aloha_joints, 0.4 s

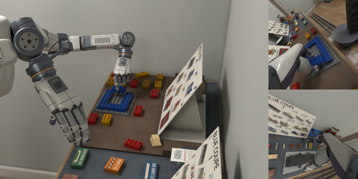R joints 106 26 -86 90 -109 85 -116, 621 -65 1224, 0 0 -100, 100 0 0, 96, tips 15 -12 123, 21 106 124, 4 106 125, -13 107 122, -28 104 102. L joints -46 49 63 79 97 -103 -103, 169 637 924, 0 0 -100, -46 89 0, 16, tips 15 -25 124, 15 -67 126, 7 -45 63, -10 -43 56, -22 -42 51. Torso joints 764. Base. Camera 1239 -588 1742, -56 70 -45, 77 63 2
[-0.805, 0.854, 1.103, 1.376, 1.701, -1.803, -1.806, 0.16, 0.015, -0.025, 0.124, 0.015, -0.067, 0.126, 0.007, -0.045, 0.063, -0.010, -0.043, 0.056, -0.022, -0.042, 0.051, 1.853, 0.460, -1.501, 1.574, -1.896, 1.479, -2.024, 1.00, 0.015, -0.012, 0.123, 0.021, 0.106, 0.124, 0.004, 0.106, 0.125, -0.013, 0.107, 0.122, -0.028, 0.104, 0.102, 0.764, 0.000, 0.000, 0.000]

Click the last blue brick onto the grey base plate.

[-0.783, 0.911, 1.034, 1.299, 1.716, -1.837, -1.776, 0.01, 0.016, -0.033, 0.122, 0.016, -0.058, 0.123, 0.007, -0.045, 0.063, -0.011, -0.042, 0.056, -0.022, -0.041, 0.051, 1.853, 0.462, -1.501, 1.577, -1.896, 1.479, -2.023, 1.00, 0.015, -0.012, 0.123, 0.021, 0.106, 0.124, 0.004, 0.106, 0.125, -0.013, 0.107, 0.122, -0.028, 0.104, 0.102, 0.764, 0.000, 0.000, 0.000]
